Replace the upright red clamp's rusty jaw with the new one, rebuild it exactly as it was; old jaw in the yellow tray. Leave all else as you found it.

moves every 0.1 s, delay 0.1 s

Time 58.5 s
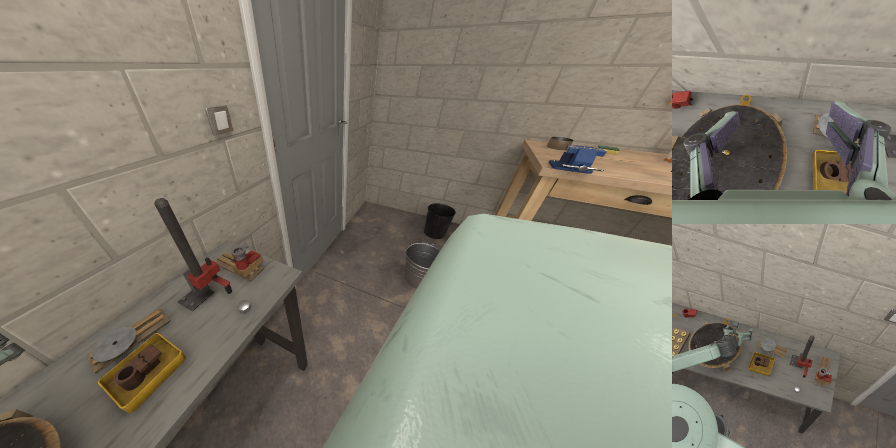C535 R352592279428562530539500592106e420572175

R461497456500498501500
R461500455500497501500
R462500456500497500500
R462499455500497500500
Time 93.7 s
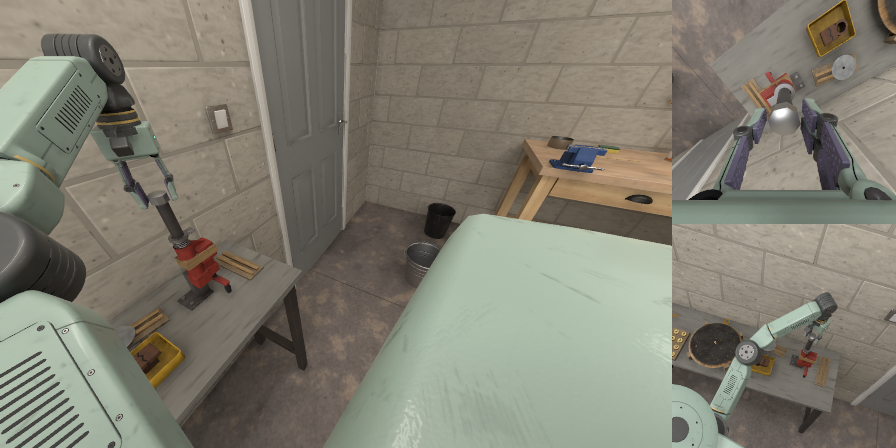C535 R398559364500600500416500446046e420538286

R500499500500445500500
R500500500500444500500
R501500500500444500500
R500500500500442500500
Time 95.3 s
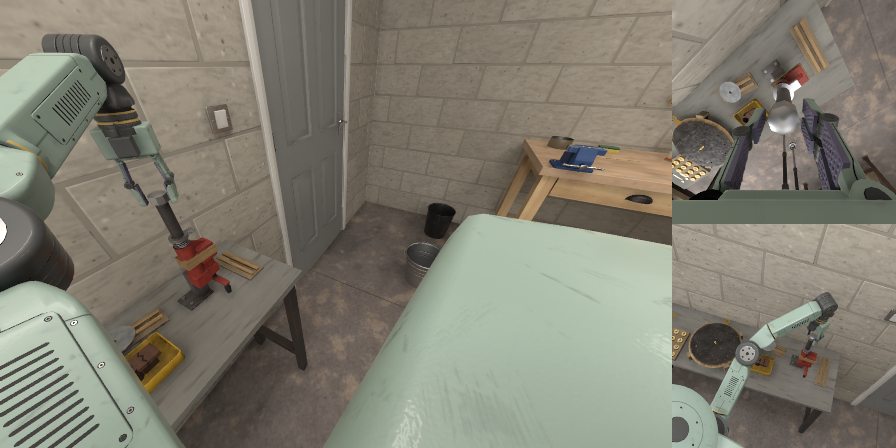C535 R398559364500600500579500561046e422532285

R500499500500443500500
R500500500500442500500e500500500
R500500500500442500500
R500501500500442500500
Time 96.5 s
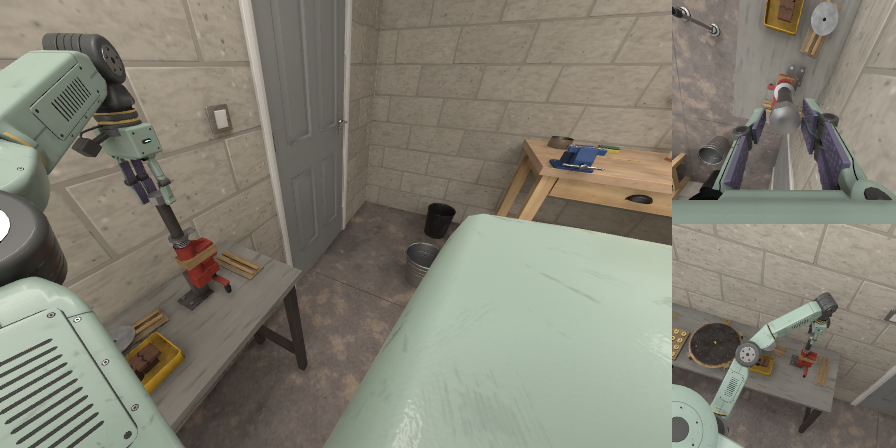C535 R398558364500600500401500516046e423531284

hold
R500500500500500500500
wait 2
R500500500500501500460
R500500500500505500460
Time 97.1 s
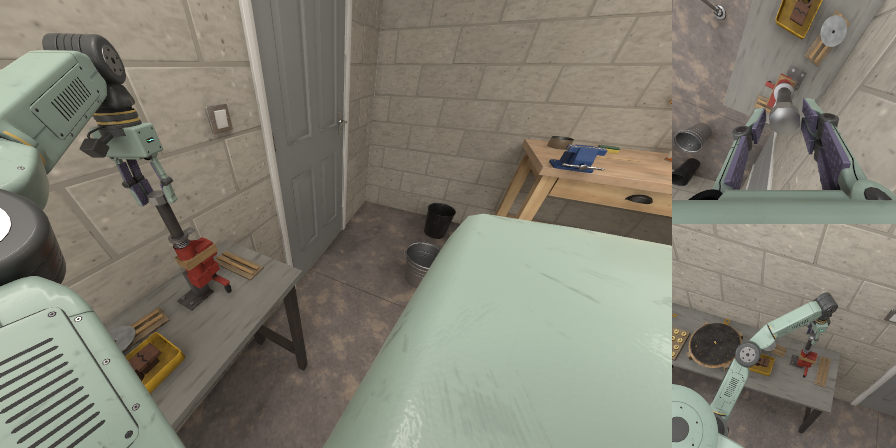C535 R398558364500600500400500504046e423531284

R500500500500523500460
R500500500500544500461
R501500500500556500500
R501500500500557499500
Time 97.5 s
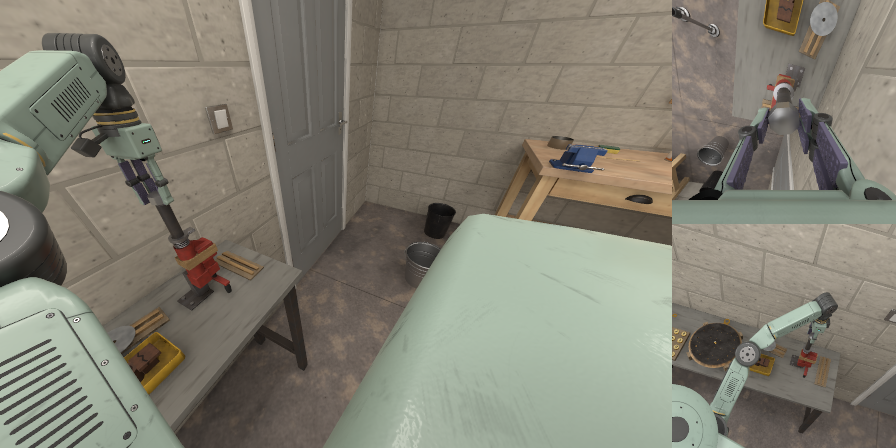C535 R398558364499600500410499544036e422532284

R501500500499557500500
R501500500500558500500
R501500500500557500500
R501500500499558499500
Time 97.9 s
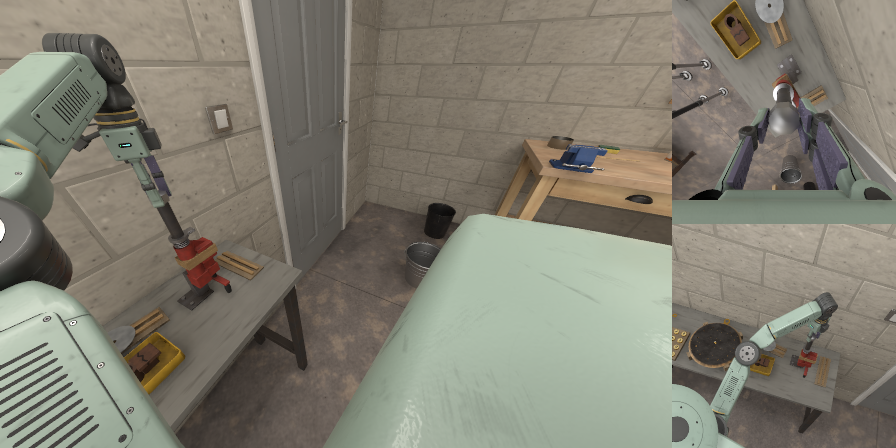C535 R398558364499600500460499592036e421533284

R501500500499557499500
R502500500500557500500
R502500500500557500500
R502500500499557500500
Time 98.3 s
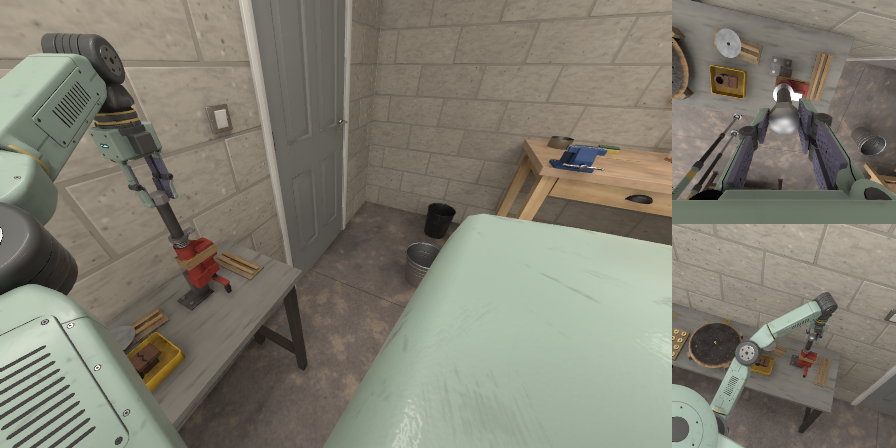C535 R398558364500600501549500587036e420535285

R502500499499558500500
R501500499499559500500
R501500499499558500500
R501500499499558500500
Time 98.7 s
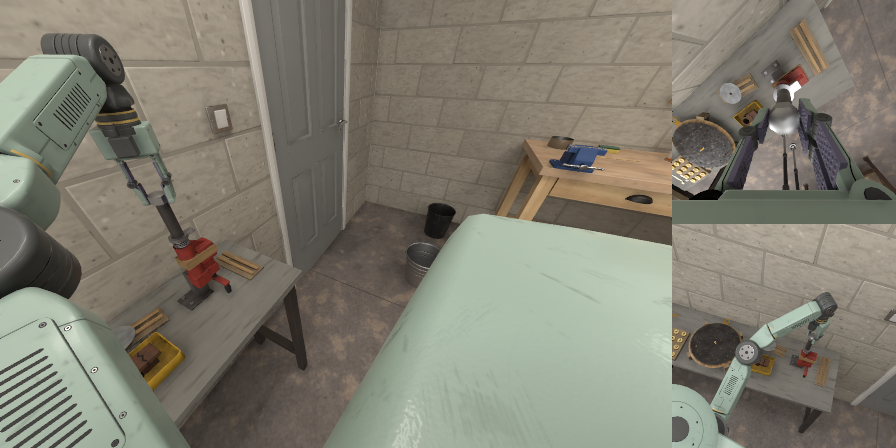C535 R398558364500600501597500523036e420536286

R501500499499557500500
R501500499499558500500
R501500499500557501500
R501500499500557501500
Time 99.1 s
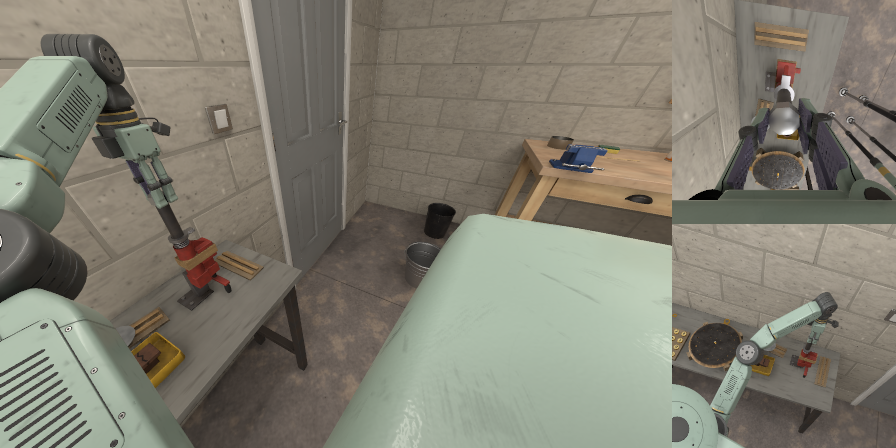C535 R398559364500600500583500445036e419538286

R501500499500557501500
R501500499500558501500
R501500499500557501500e499498499
R500500499500556500500
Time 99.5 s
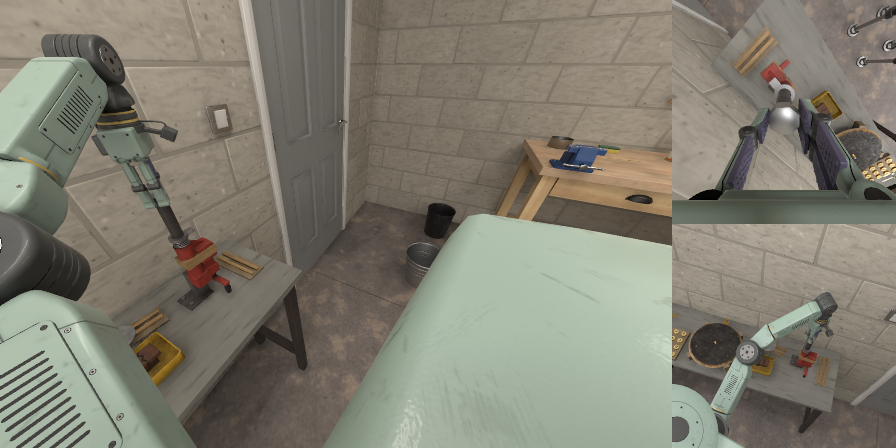C535 R398559364500600500517500401036e419538286

R500500499500557500500
R500500499500558500500e500499498
R500500500500557500500
R500500500500553500510
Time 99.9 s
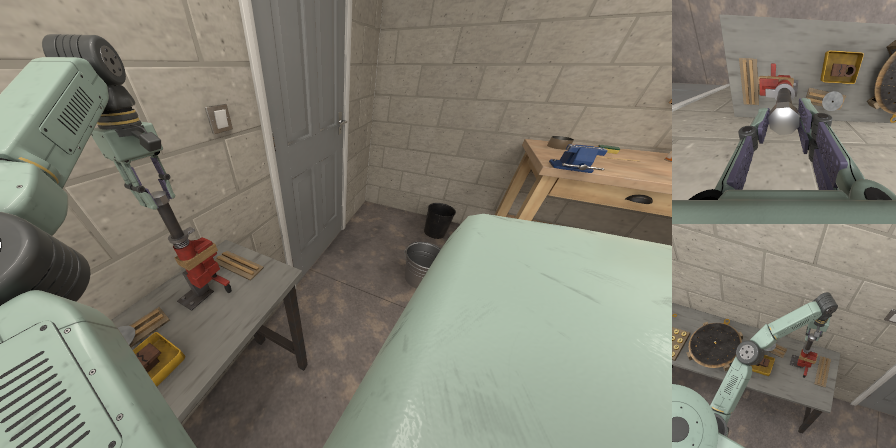C535 R398559364500600500448500415036e419538286

R500500500500535500500
R500500500500509500500
R500501500500479500500
R500500500500456500500
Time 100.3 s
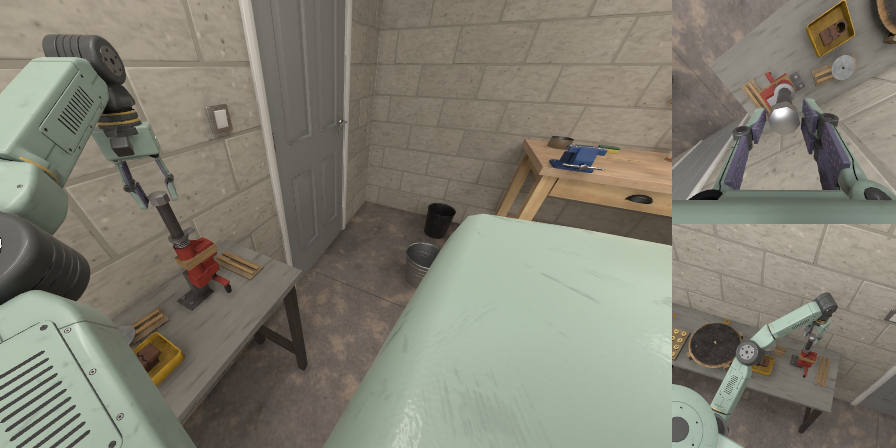C535 R398559364500600500416500446046e419538286

R500500500500445500500
R500500500500443500500
R500500500500443500500
R500500500500442500500
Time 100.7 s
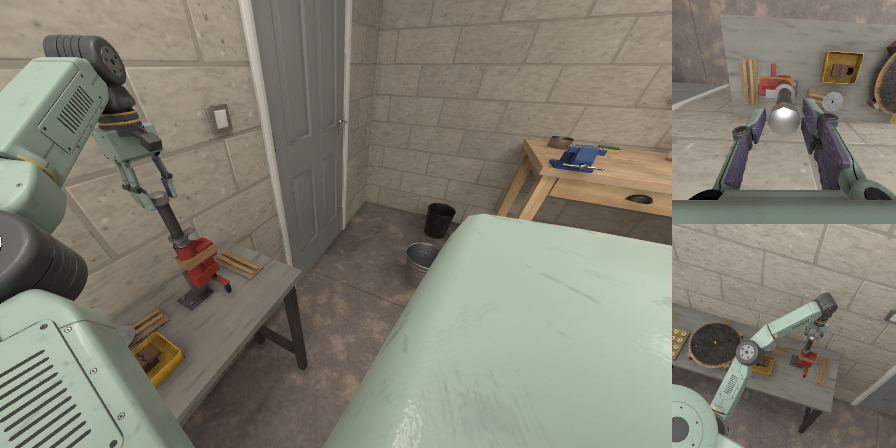C535 R398559364500600500477500403046e420537286

R500499500500443500500e503493497
R500500500500442500500
R500500500500443500500
R500500500500442500500
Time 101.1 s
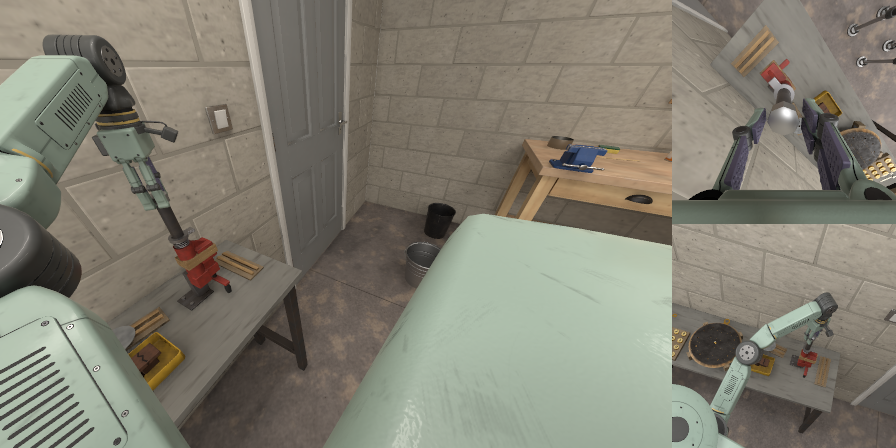C535 R398559364500600500555500417046e420535285

R500500500500442500500
R500500500500443500500
R500500500500443500500
R500500500500444500500
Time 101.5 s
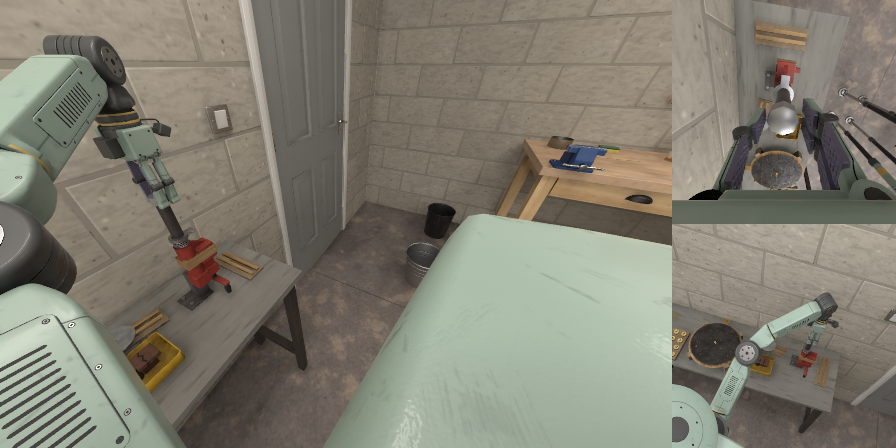C535 R398559364500600500599500484046e421534285

R500500500500444501500
R500500500500443500500
R500499500500443500500
R500500500500442500500
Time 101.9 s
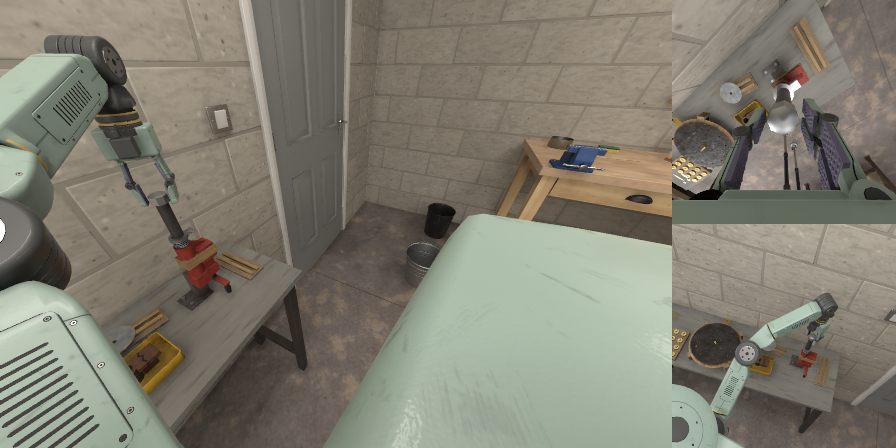C535 R398559364500600500586500552046e422533284

R500500500500442500500
R500500500500444500500
R500500500500444500500e500499499
R500500500500442500500
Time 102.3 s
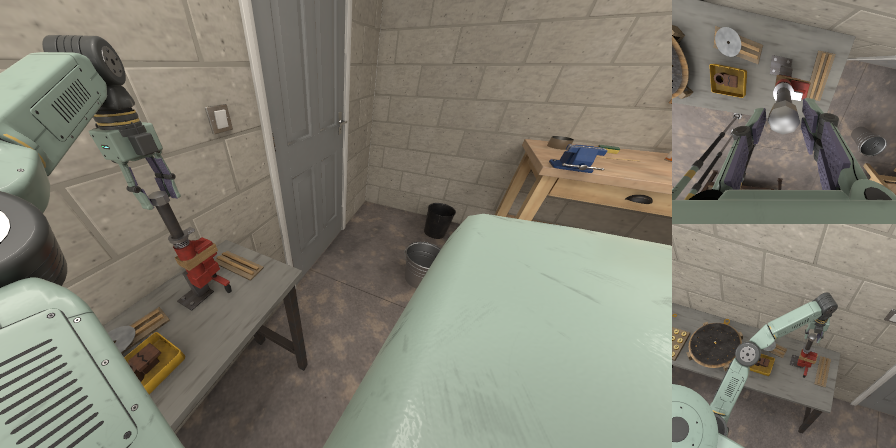C535 R398559364500600500511500599046e423531284

R500500500500442500500e499501500
R500500500500443500500
R500500500500444500500e500501500
R500500499500442500500
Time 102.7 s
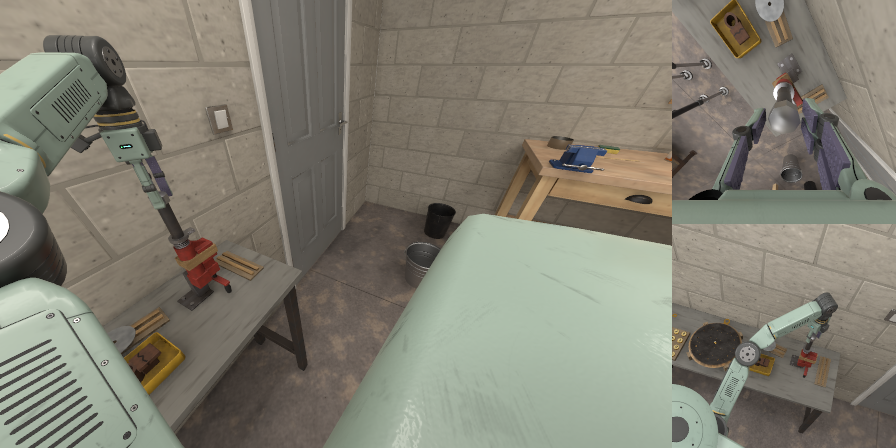C535 R398559364500600500435500576046e423531284

R500500500500443500500e500501500
R500500500500446500500
R500500501500465500500
R500500500500486500500
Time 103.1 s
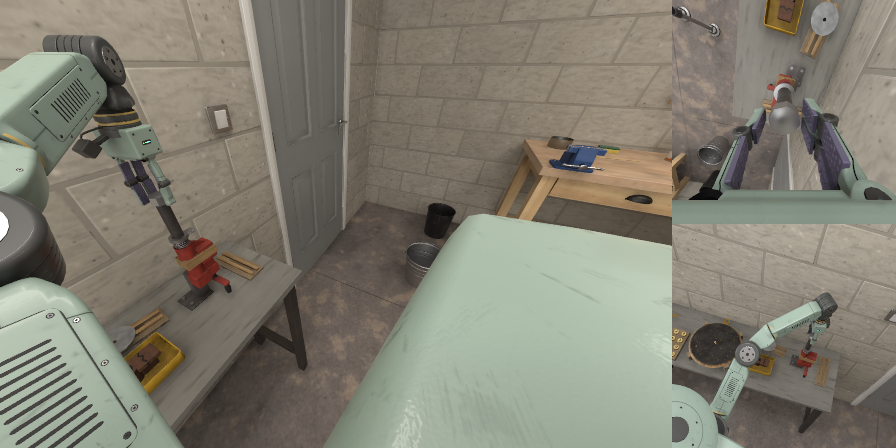C535 R398559364500600500400500509046e423531284

hold
hold
R500500500500501500460
R500500500500505500460
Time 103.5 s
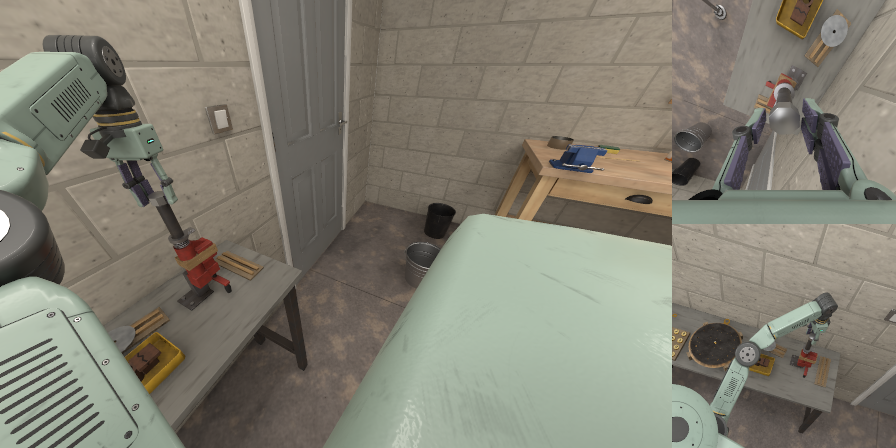C535 R398559364500600500400500504046e423531284

R500500500500524500460
R500500500500544500460
R501500500500554500490
R501500500500558500490
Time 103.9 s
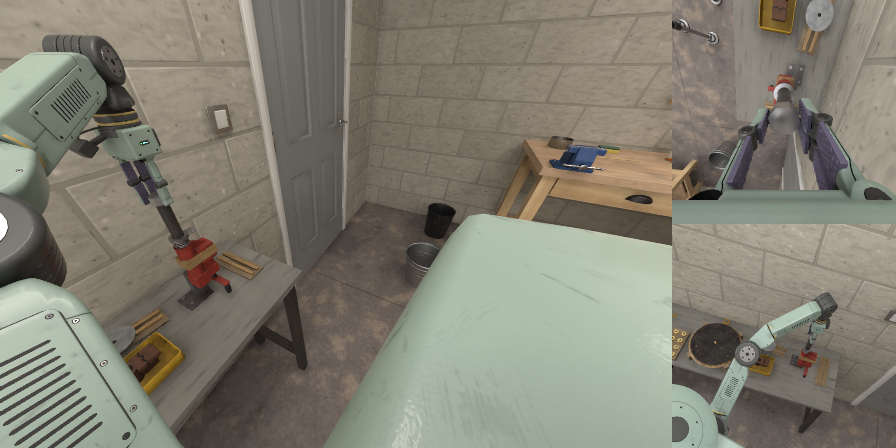C535 R398559364500600500415500553036e422532284

R501500500500558500490
R501500500500557500500
R501500500500558500500
R501500500500558500500
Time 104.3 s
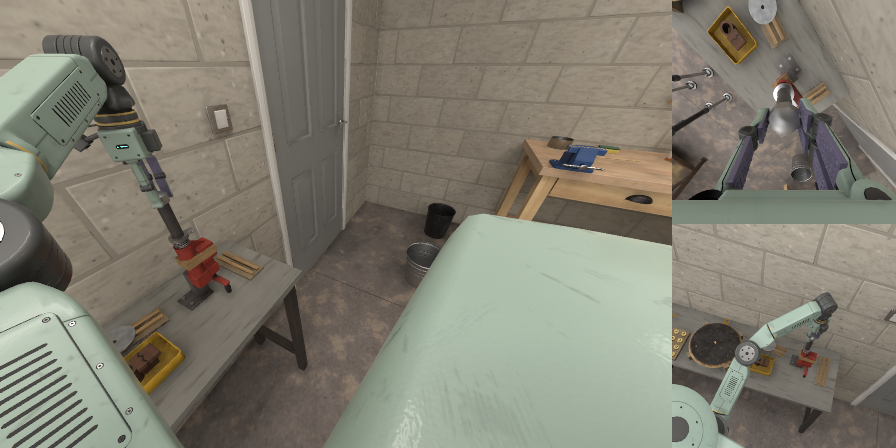C535 R398559364500600500480500598036e421534285

R501500500500557500500
R501500500500558500500
R501500500500557500500
R502500500500557500500
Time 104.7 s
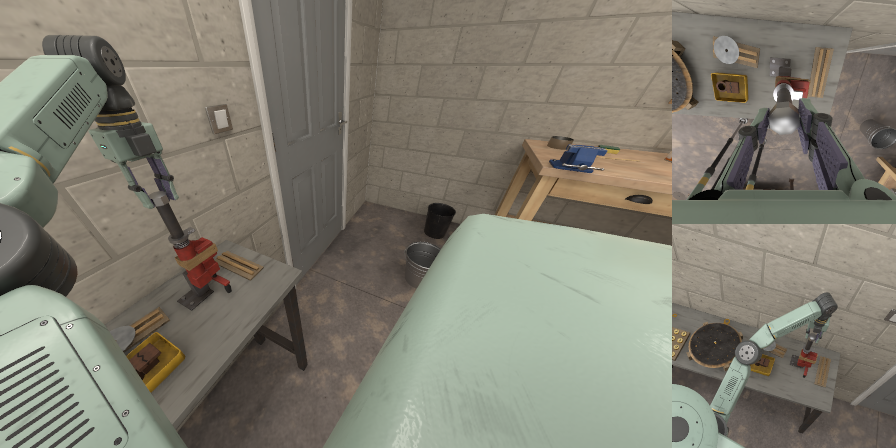C535 R398559364500600500549500587036e421535285

R502500500500558500500
R502500500500558500500
R501500499499557500500
R501500499499558500500
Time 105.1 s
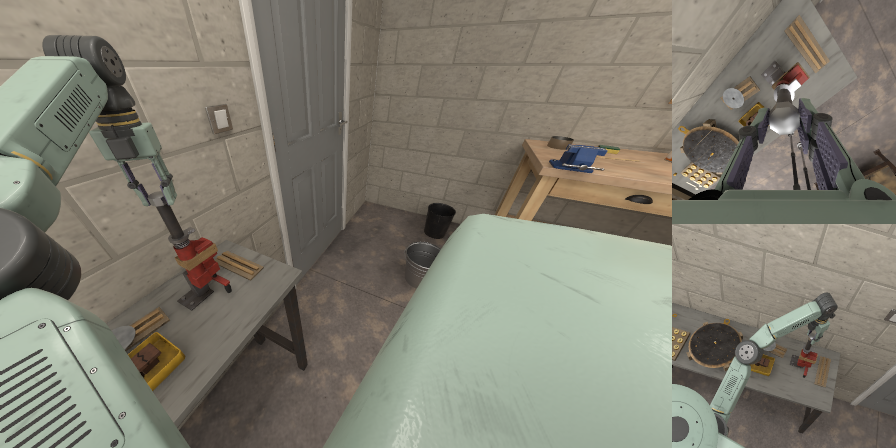C535 R398559364500600500599500513036e420537286

R501500499500557500500
R501500499500557500500
R501500499499558500500
R501500499499558500500
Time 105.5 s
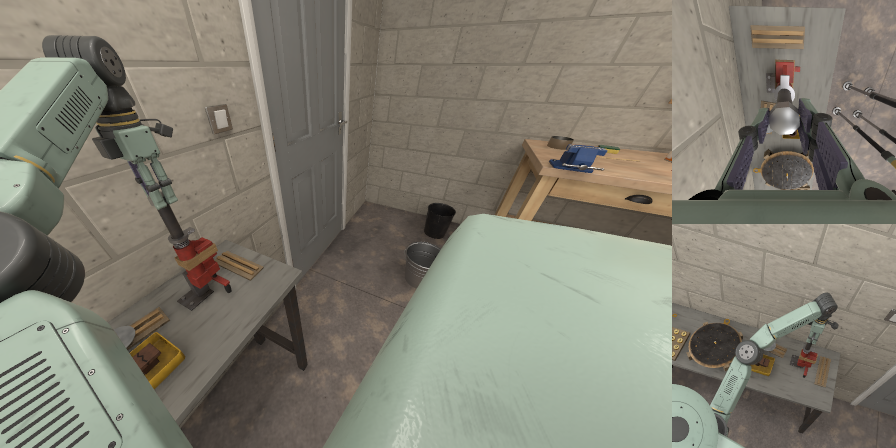C535 R398559364500600500578500437036e419538286

R501500499500558500500
R501500499500557500500
R501500499499557500500e501499500
R501500499499557500500
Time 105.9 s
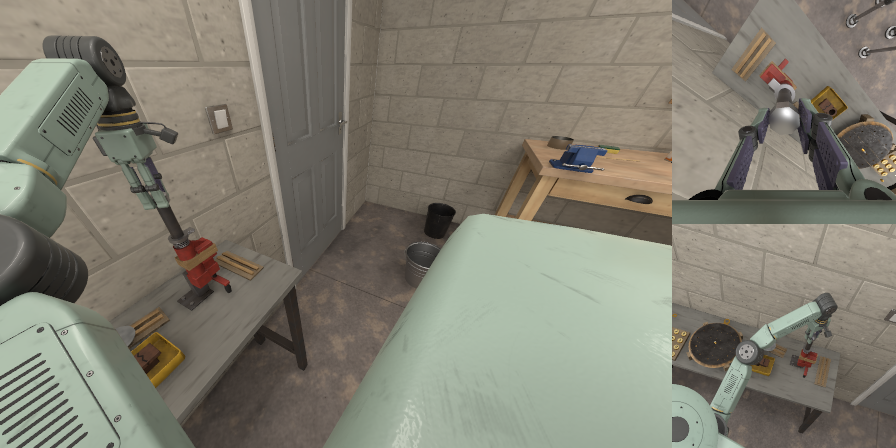C535 R398559364500600500508500400036e419538286

R501500499500558500500
R500500499499557500500
R500500499499558500500e502498500
R500500499500554500510
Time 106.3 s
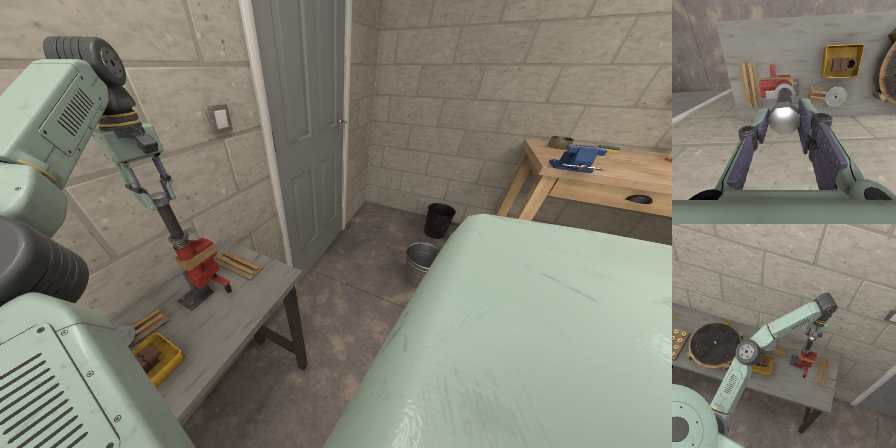C535 R398559364500600500432500426036e419539286

R500500500500534500500
R500500500499509500500
R500501500499479500500
R501500500500455501500
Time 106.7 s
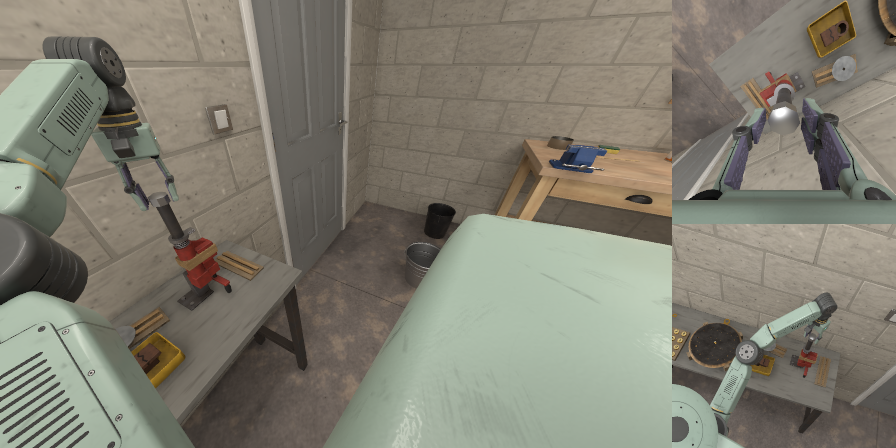C535 R398559364500600500416500446046e419538286

R500500500500444501500
R500499500500442500500
R500500500500441500500
R500500500500441500500
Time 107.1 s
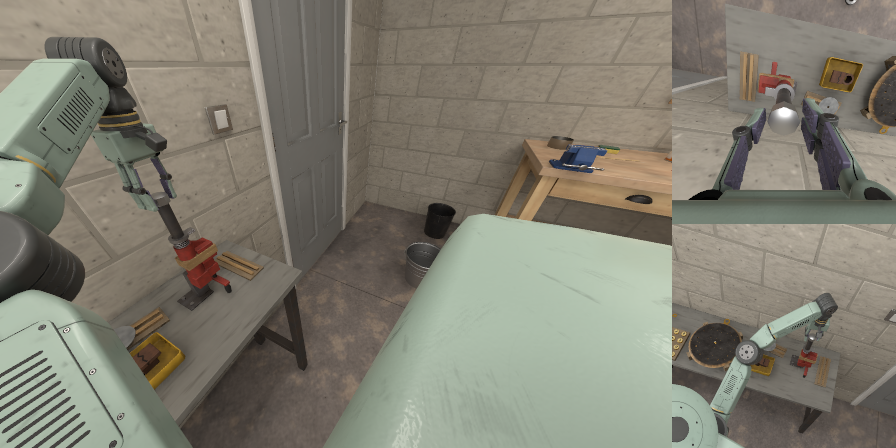C535 R398559364500600500489500401046e419537286

R500500500500441500500
R500500500501441500500
R500500500501441500500
R500500500500442500500
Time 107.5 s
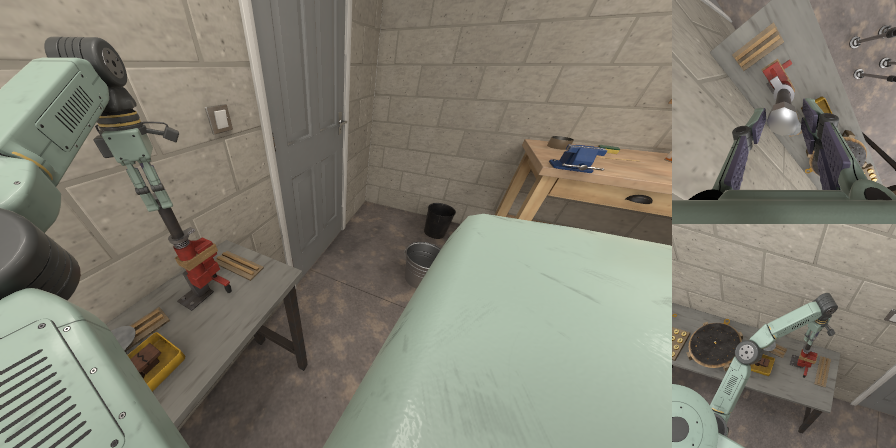C535 R398559364500600500567500426046e420536285

R500500500500442500500
R500500500500441500500
R500500500500442500500
R500500500500441500500
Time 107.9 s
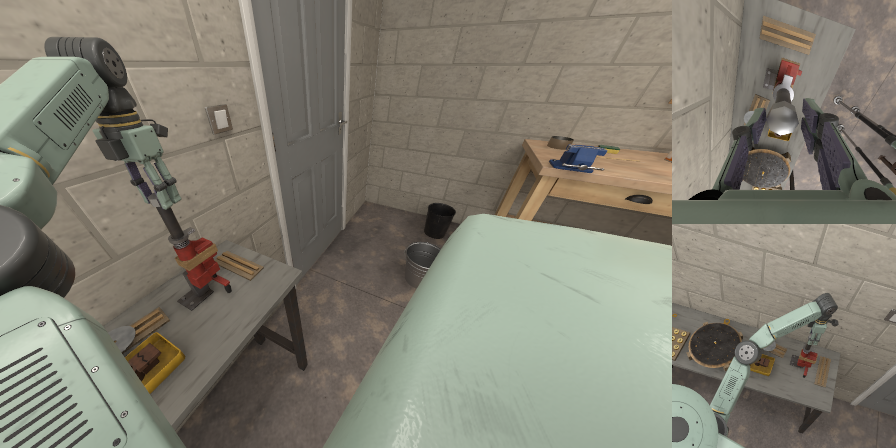C535 R398559364500600500600500500046e420535285

R500500500500442500500
R500500500500441500500
R499499500500441500500e505493498
R500500500500442500500
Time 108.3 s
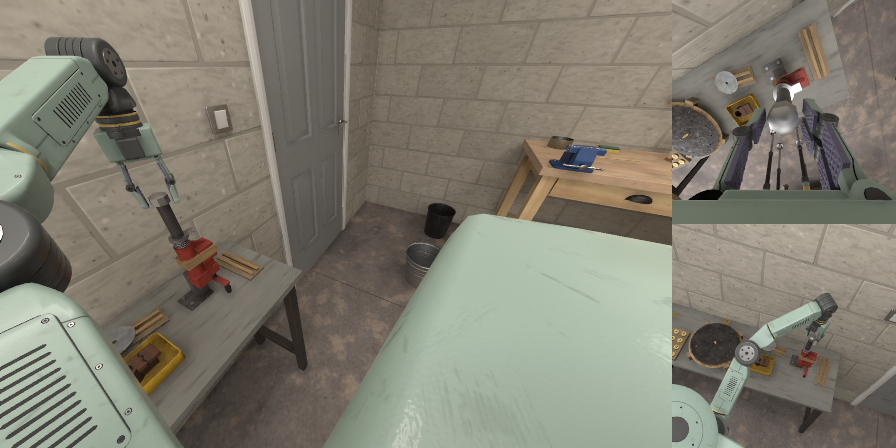C535 R398559364500600500567500574046e422533284

R500500500500442500500
R501500500500441500500
R500500500500442500500e500500500
R500500500500445500500
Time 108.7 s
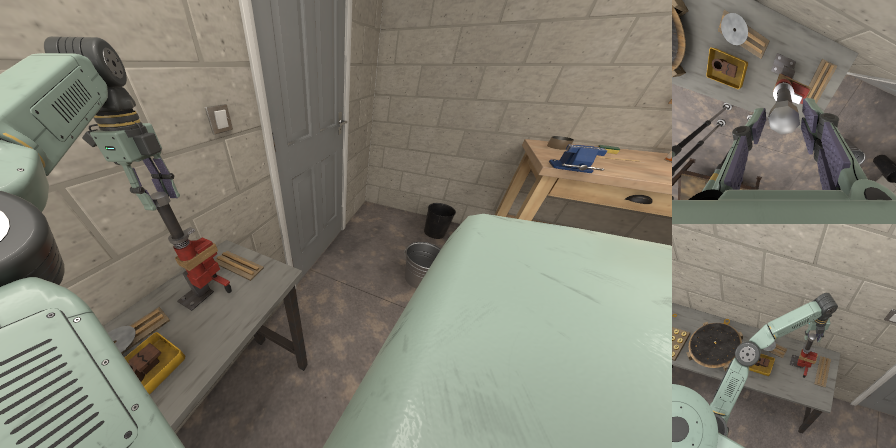C535 R398559364500600500500500600046e423531284

R499500500500465500500
R500500500500486500500
R501500500
hold
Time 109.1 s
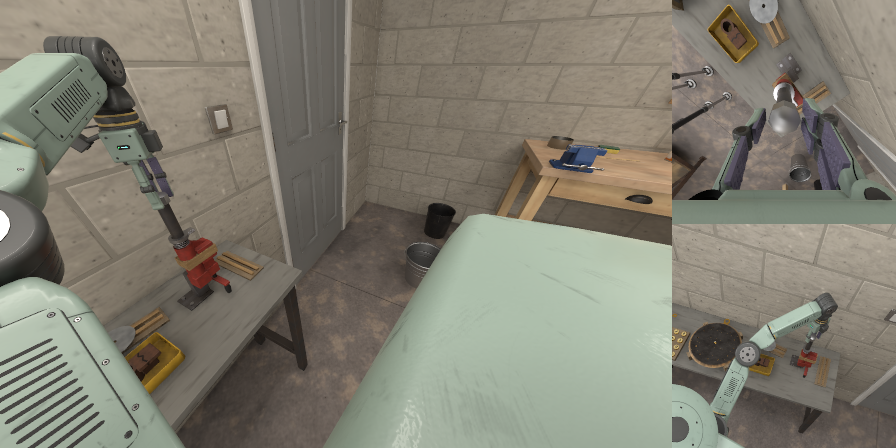C535 R398559364500600500459500591046e423531284

R500500500500501500460
R500500500500501500460
R500500500500505500460
R500500500500524500460
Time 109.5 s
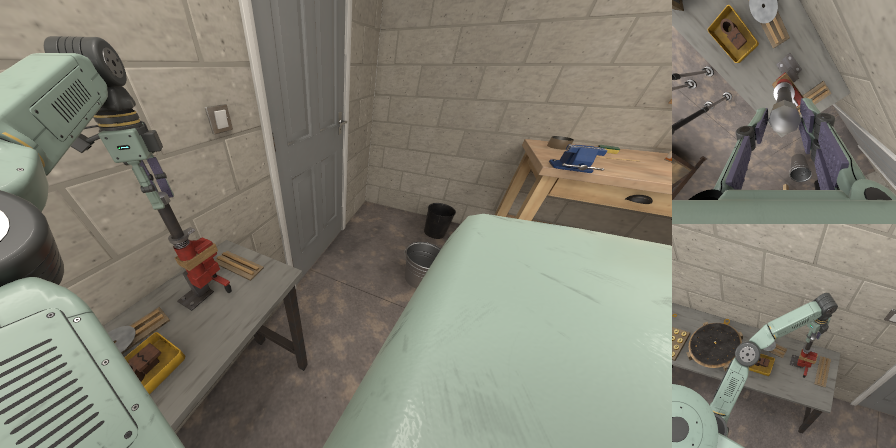C535 R398559364500600500461500592036e423531284

R500500499500545500500
R500500500500557500500
R500500500500560500500
R500500500500559500500
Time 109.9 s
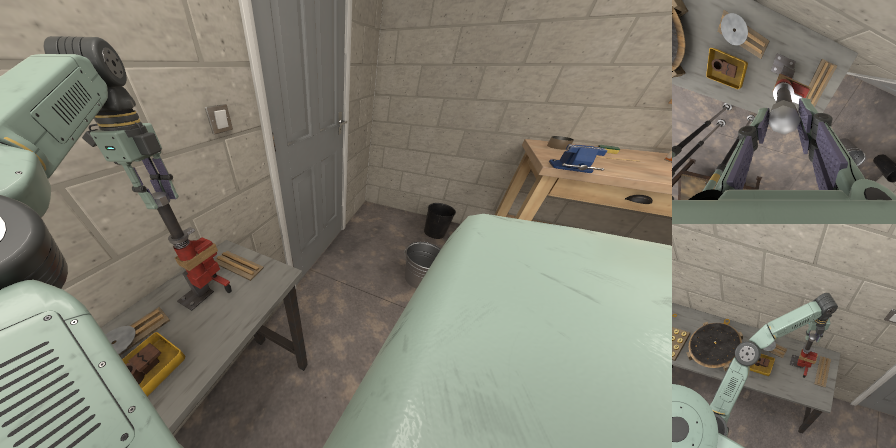C535 R398559364500600500531500595036e422532284

R500500500500560500500
R500500500500559500500
R500500500500558500500
R501500500500559500500
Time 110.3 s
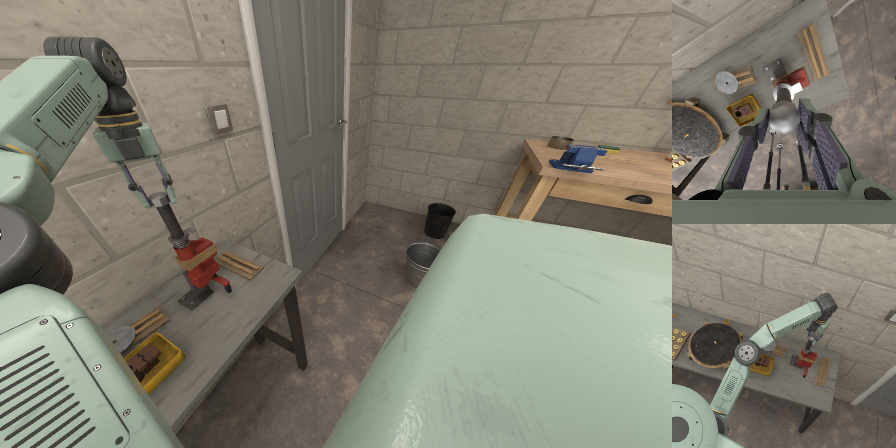C535 R398559364500600500587500550036e421534284

R501500500500557500500
R501500500500547500500
R501500500500535500500
R501500500500529500500
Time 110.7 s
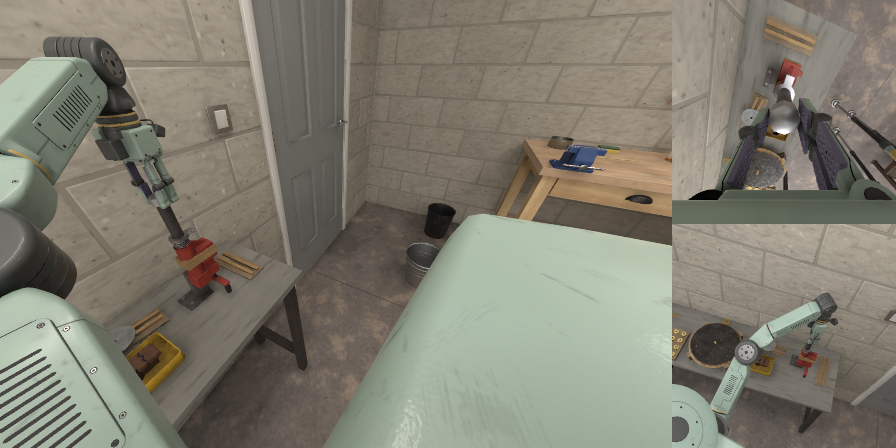C535 R398559364500600500597500474036e420536285

R501500500500529500500
R501500500500528500500
R501500500500528500500
R501500500500529500500
